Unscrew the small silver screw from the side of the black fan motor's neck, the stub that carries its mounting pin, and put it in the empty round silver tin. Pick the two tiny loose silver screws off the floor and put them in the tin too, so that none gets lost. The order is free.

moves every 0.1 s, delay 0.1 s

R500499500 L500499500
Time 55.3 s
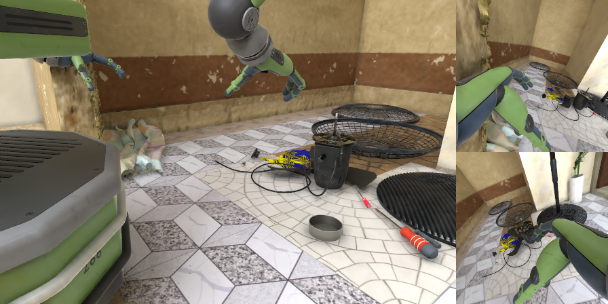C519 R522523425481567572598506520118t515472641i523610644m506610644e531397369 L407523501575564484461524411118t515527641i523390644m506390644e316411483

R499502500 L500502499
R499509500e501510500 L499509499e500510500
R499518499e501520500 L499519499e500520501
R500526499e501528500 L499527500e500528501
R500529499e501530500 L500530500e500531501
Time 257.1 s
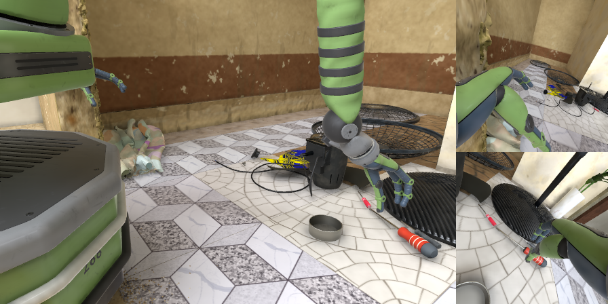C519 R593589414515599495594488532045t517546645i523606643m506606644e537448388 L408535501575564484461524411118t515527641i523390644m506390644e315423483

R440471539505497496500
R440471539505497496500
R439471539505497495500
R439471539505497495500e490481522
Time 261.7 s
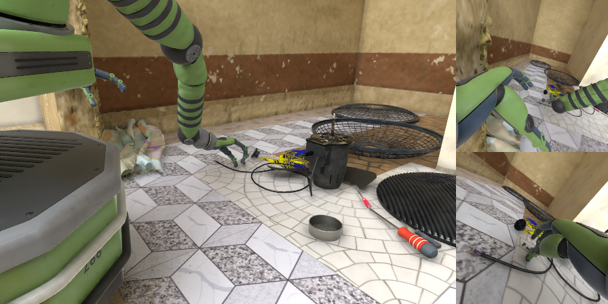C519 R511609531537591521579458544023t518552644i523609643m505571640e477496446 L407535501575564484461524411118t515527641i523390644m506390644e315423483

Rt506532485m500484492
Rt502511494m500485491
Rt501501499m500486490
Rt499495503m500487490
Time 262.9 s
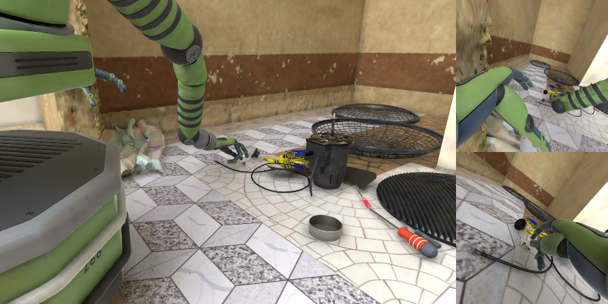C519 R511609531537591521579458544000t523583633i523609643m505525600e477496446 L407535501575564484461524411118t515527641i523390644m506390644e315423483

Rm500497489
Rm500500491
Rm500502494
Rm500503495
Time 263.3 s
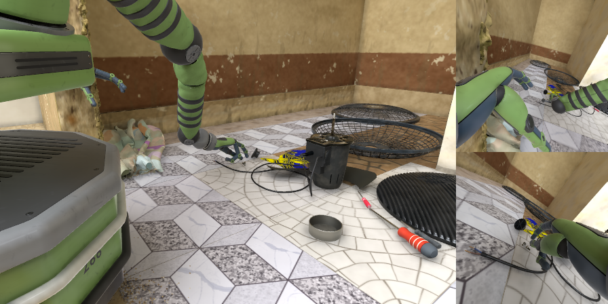C519 R511609531537591521579458544000t523583633i523609643m505521587e477496446 L407535501575564484461524411118t515527641i523390644m506390644e315423483

Rm500502497
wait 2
R500502500502501501500t501502499
R500505500503502502500
R500510501505503503500
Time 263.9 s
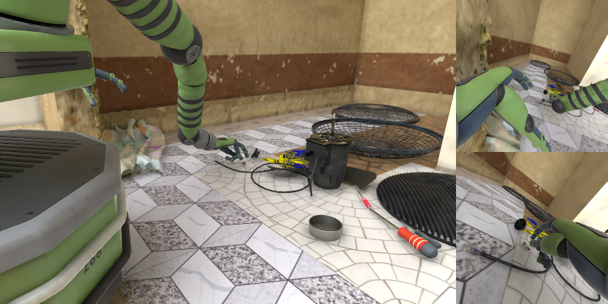C519 R511609531537591521579458544000t523583633i523609643m505524583e477496446 L407535501575564484461524411118t515527641i523390644m506390644e315423483

R501513501506504503500t500499500
R500514501506504503500
R500513500t500499501
R500509500t500501500
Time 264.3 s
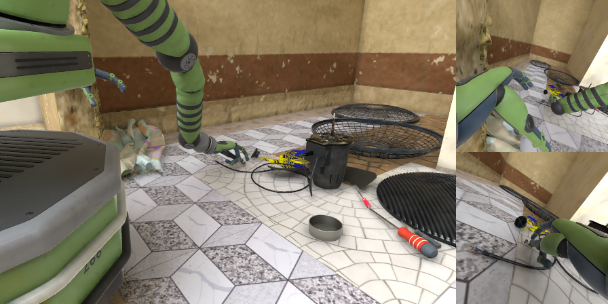C519 R512613531535590524582458539000t524584632i523609643m505524583e473501444 L407535501575564484461524411118t515527641i523390644m506390644e315423483

R500506500
Rt499500500
Rt500499501
hold
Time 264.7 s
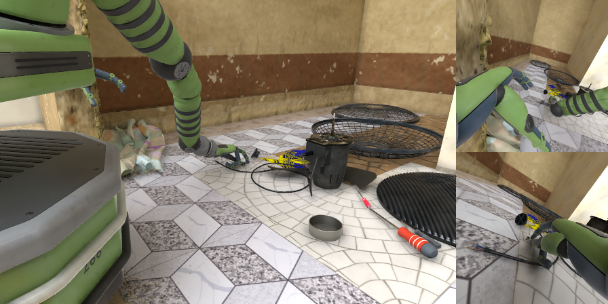C519 R512615532535590525583458537000t524585632i523609643m505524583e470505443 L407535501575564484461524411118t515527641i523390644m506390644e315423483

Rt501500500
Rt501502499
Rt501504498
Rt500503498i500494501
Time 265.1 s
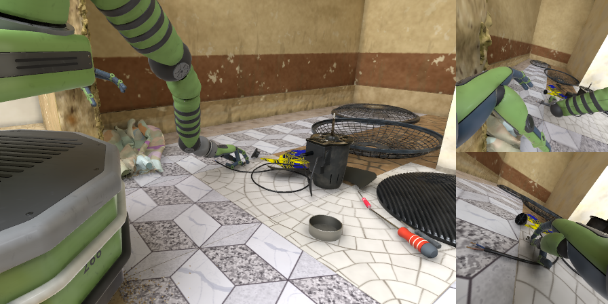C519 R512615532535590526583458537000t525586632i523609643m505524583e470505442 L407535501575564484461524411118t515527641i523390644m506390644e315423483

Rt499498501i500490502
Rt499496503
Rt499497502i500492501
Ri500491501
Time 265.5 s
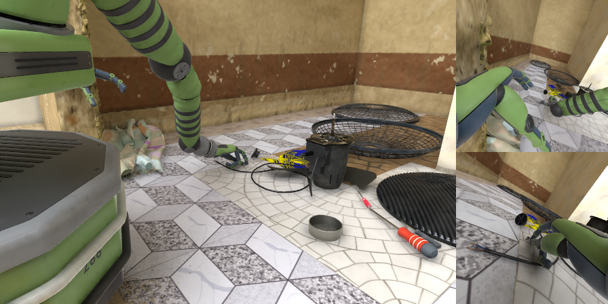C519 R512615532535590526583458537000t524585632i523603645m505524583e470505442 L407535501575564484461524411118t515527641i523390644m506390644e315423483

Rt499496502i500490501
Rt499494503i500490501
hold
Rt500501499
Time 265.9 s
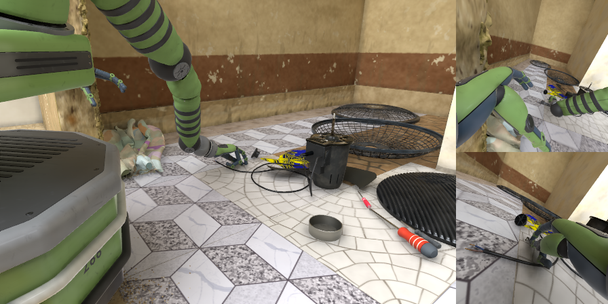C519 R512615532535590526583457537000t523582634i524598645m505524583e470505442 L407535501575564484461524411118t515527641i523390644m506390644e315423483

Rt502507496
Rt501505498
Rt500502499
R498501499500500501500t500501500
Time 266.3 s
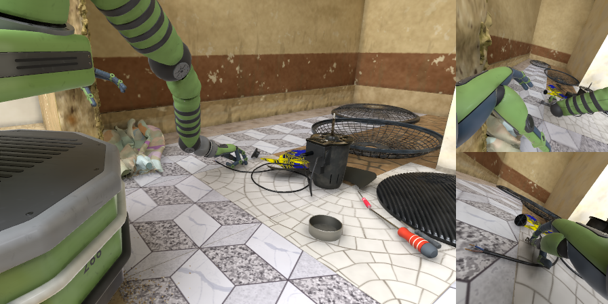C519 R512615532535590526583457537000t524586632i524598645m505524583e470505442 L407535501575564484461524411118t515527641i523390644m506390644e315423483

Rt500498501
Rt500499501
Rt499497502
Rt500499500
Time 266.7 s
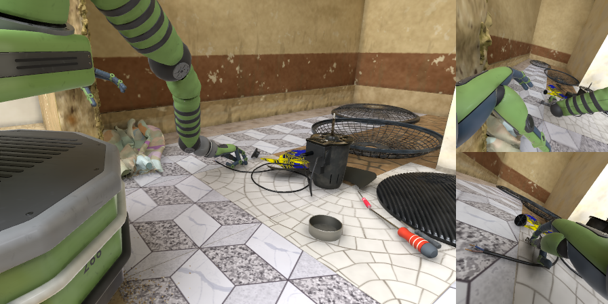C519 R512615532535590526583457536000t524585632i524598645m505524583e470505442 L407535501575564484461524411118t515527641i523390644m506390644e315423483

hold
hold
Rt500501500
R499500499
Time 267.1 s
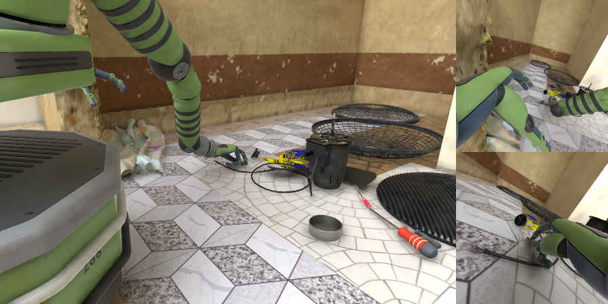C519 R512615532535590526583457536000t524584632i524598645m505524583e470505442 L407535501575564484461524411118t515527641i523390644m506390644e315423483

hold
R499499499t500499500
hold
R499498499t500499501
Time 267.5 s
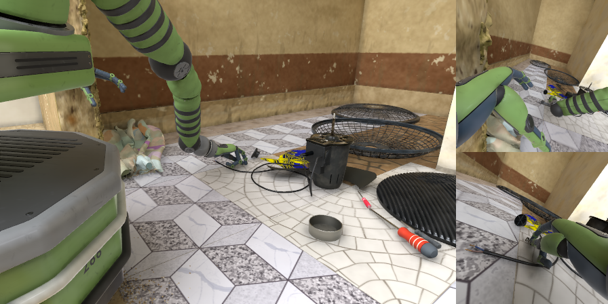C519 R512615532535590526583457536000t524585632i524597645m505524583e470505443 L407535501575564484461524411118t515527641i523390644m506390644e315423483

R499498499t500501500i500494500
R499497499i500493500
R499496500t499500500i500493500
R500495500t500499501i500493500
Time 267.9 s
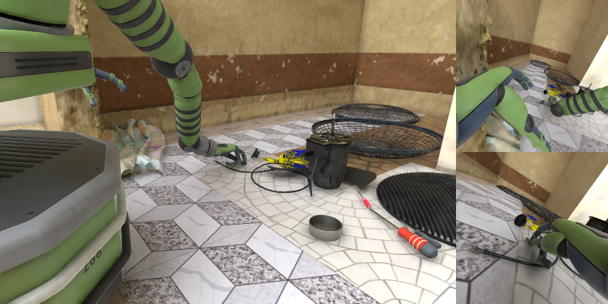C519 R511614532535590526583457537000t524585633i524594645m505524583e471504443 L407535501575564484461524411118t515527641i523390644m506390644e315423483

R500493500i500493500
R500491500
R500490500t500502499
R501488500
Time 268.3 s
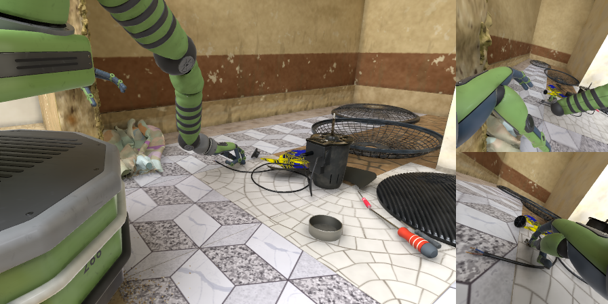C519 R511613532534590526583458537000t524582634i524590645m505524583e473502444 L407535501575564484461524411118t515527641i523390644m506390644e315423483

R501488500
R500490499t500501499
hold
hold
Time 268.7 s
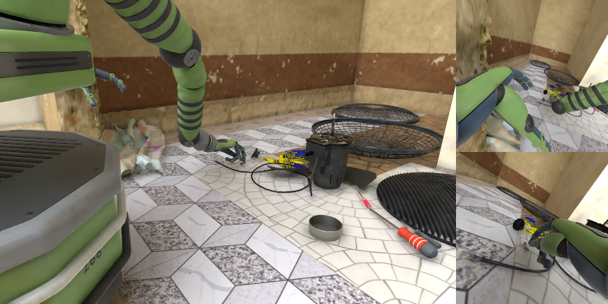C519 R511609532535590526583458537000t523582634i524589645m505524583e476498445 L407535501575564484461524411118t515527641i523390644m506390644e315423483

Rt501503498
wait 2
Ri498510499
hold
Ri499510499
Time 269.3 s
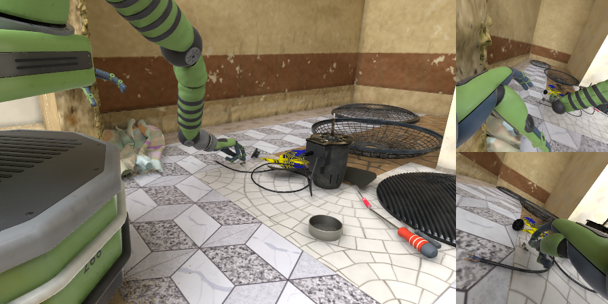C519 R511609531535590526583458537000t524583633i524591645m505524583e477497445 L407535501575564484461524411118t515527641i523390644m506390644e315423483

Ri500509499
Ri500507499
Ri500506500
Ri500504500
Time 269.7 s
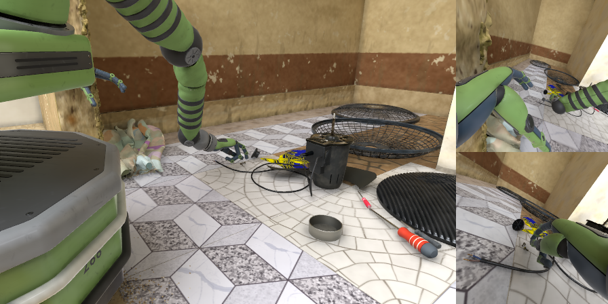C519 R511609531535590526583458537000t524585632i523605644m505524583e477497445 L407535501575564484461524411118t515527641i523390644m506390644e315423483

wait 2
R501499500499498500500
R502499500499495499500
R505498499498490498500
R507497499497485497500
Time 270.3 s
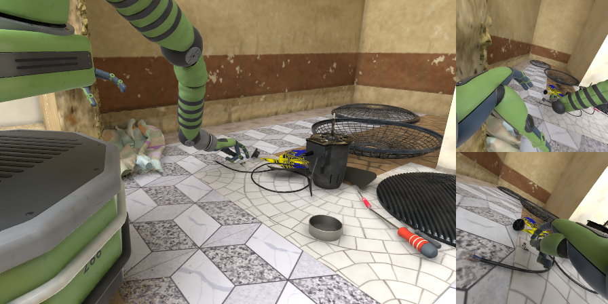C519 R511609532534590526582458538000t524585632i523608644m505524583e477497445 L407535501575564484461524411118t515527641i523390644m506390644e315423483

R510496498497481497500
R510497498496478496500e524486495
R511496497496477496500
R511497497495476496500
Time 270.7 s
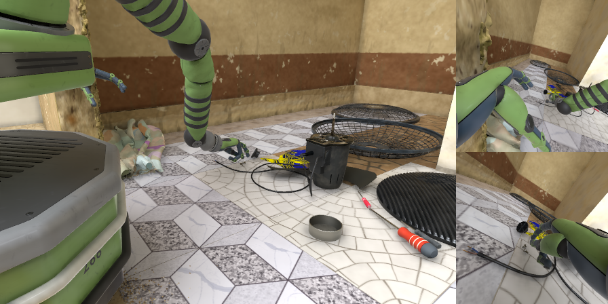C519 R513609531533590528575457551000t524585632i523608644m505524583e483493445 L407535501575564484461524411118t515527641i523390644m506390644e315423483

R511497497496476496500
R511497497496476496500
R511499497496476496500
R512500497497476496500
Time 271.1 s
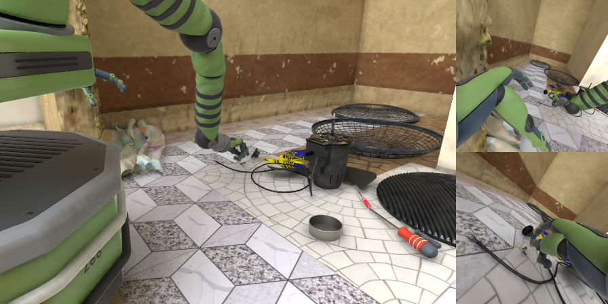C519 R517608531529590532555456572000t524585632i523608644m505524583e489488443 L407535501575564484461524411118t515527641i523390644m506390644e315423483

R512501497497476496500
R512502497498476495500
R513502497498476495500
R512502497498476495500
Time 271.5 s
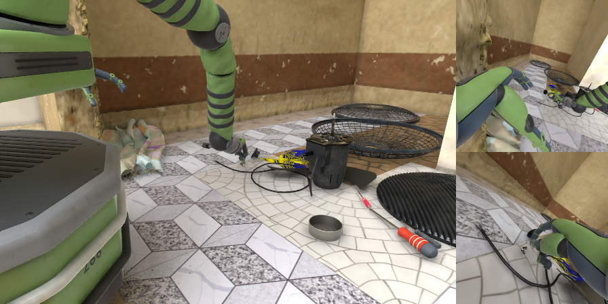C519 R520608531525590536536457583000t524585632i523608644m505524583e494487440 L407535501575564484461524411118t515527641i523390644m506390644e315423483

R512502498498477495500
R511502498499479495500
R509502498499483496500
R506501498499487498500
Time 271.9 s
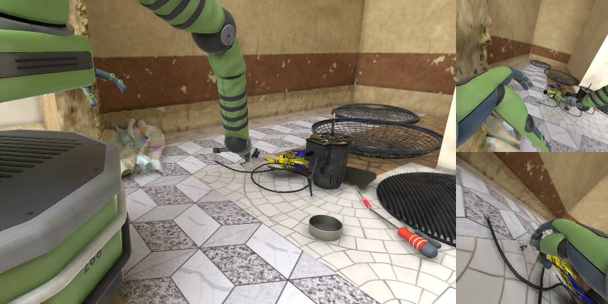C519 R524609530521589540509458590000t524585632i523608644m505524583e497490437 L407535501575564484461524411118t515527641i523390644m506390644e315423483

R503501498499492499500
hold
hold
hold
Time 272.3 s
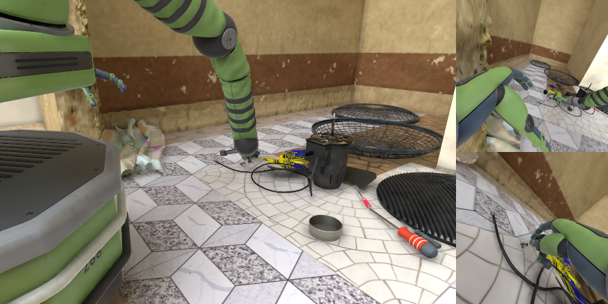C519 R525610530518589541498459591000t524585632i523608644m505524583e497492435 L407535501575564484461524411118t515527641i523390644m506390644e315423483

hold
R500498500
hold
R500499500
R500500501
R500503501
R500506501
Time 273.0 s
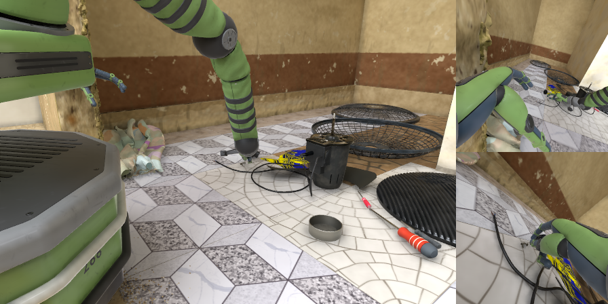C519 R525610530518589541497459591000t524585632i523608644m505524583e497492435 L408535501575564484461524411118t515527641i523390644m506390644e315423483

R499509500
R499510500
R499508500
R500506500
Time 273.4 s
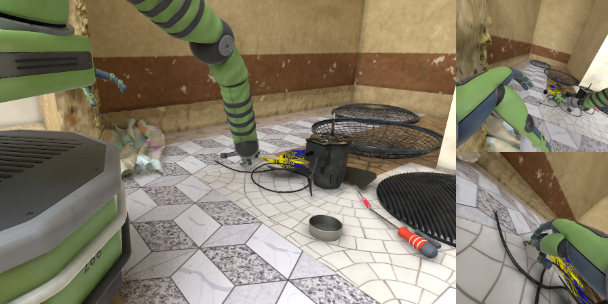C519 R525613530518589541497459591000t524585632i523608644m505524583e495496434 L407535501575564484461524411118t515527641i523390644m506390644e315423483

hold
R500501500
hold
hold
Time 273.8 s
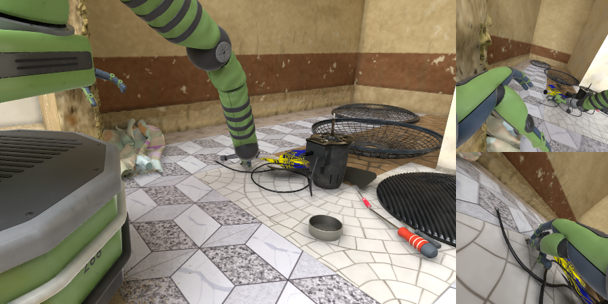C519 R525615530518589541497459591000t524585632i523608644m505524583e494499434 L408535501575564484461524411118t515527641i523390644m506390644e315423483

Rt500502499
hold
hold
Rt500499501
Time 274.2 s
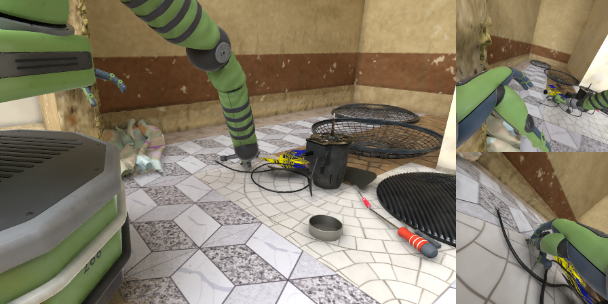C519 R525615530518589541497459591000t524586631i523608644m505524583e494499434 L407535501575564484461524411118t515527641i523390644m506390644e315423483

hold
Rt499498501
Rt499498501
Ri500496500
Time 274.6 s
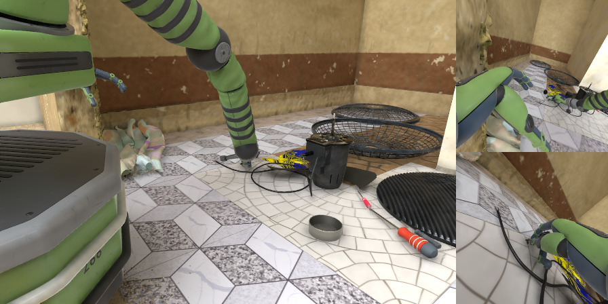C519 R525615530518589541497459591000t524586632i523608644m505524583e494499434 L407535501575564484461524411118t515527641i523390644m506390644e315423483

Rt500501500
Rt501502499
Rt501504498i500497500
Rt500501500
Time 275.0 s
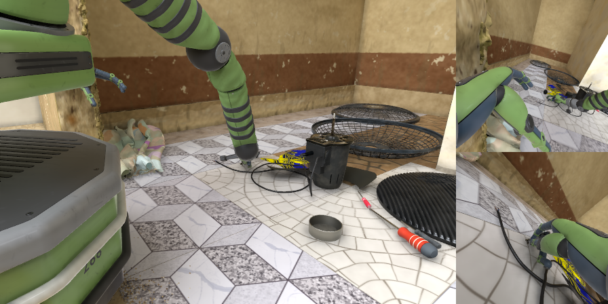C519 R525615530518589541497459591000t524586632i523605644m505524583e494499434 L407535501575564484461524411118t515527641i523390644m506390644e315423483

Rt500498502
Rt499494504i501497500
Ri501496500
hold
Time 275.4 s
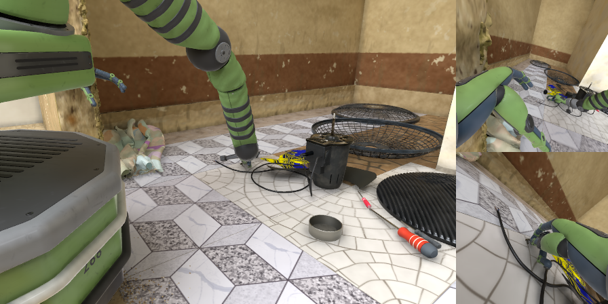C519 R525615530518589541497459591000t524585632i523603644m505524583e494499434 L407535501575564484461524411118t515527641i523390644m506390644e315423483

Rt499494503
Rt499496502i500499500
Rt499500500i499501500
Rt500504498i499502501
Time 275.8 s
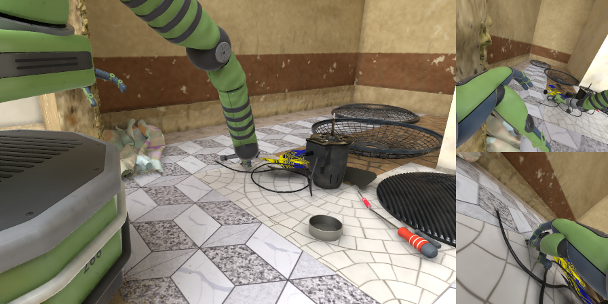C519 R525614530518589542497458591000t524583633i524601644m505524583e494499434 L407535501575564484461524411118t515527641i523390644m506390644e315423483

Rt500506497i498502501
Rt501506497i499502501
Rt502505497i499500500
Rt501499501i501499499
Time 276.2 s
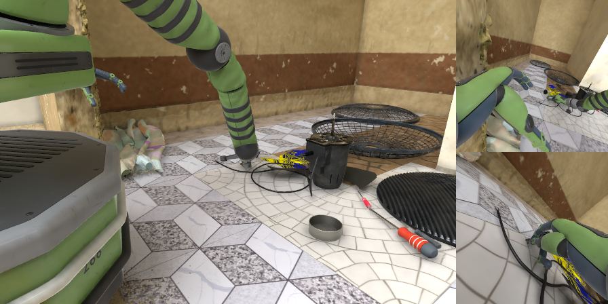C519 R525615530518589541497458591000t524588630i522604644m505524583e494499434 L408535501575564484461524411118t515527641i523390644m506390644e315423483

Rt500496503i502501499
Rt499494504i503501499
Rt498494504i502496500
Rt498494503i500494500
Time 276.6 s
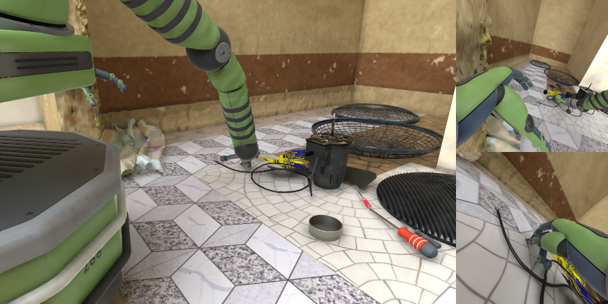C519 R525615530518589541497459591000t525587631i523604644m505524583e494499434 L408535501575564484461524411118t515527641i523390644m506390644e315423483

Rt498494503i499494500
Rt498494503i497492500
Rt500501499i497490501
Rt501507496
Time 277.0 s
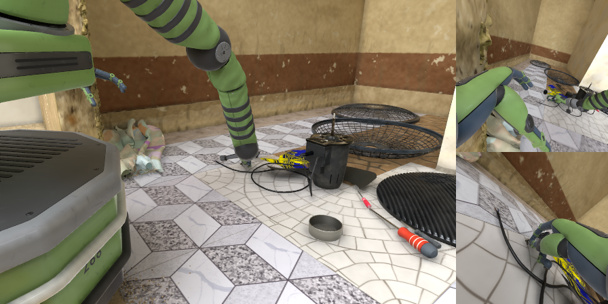C519 R525614530518589542497458591000t523583633i523600643m505524583e494499434 L407535501575564484461524411118t515527641i523390644m506390644e315423483

Rt502507496
Rt502505498i501493501
Rt502505497i502492501
Rt502505497i503491501
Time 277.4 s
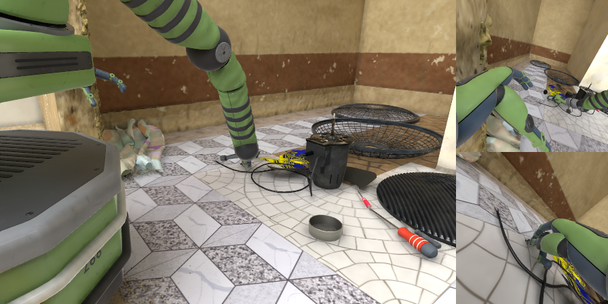C519 R525614530518589542497458591000t524586632i522599644m505524583e494499434 L407535501575564484461524411118t515527641i523390644m506390644e315423483

Rt500498501i503492500
Rt498494503i503493500
hold
Rt497496502i499494500
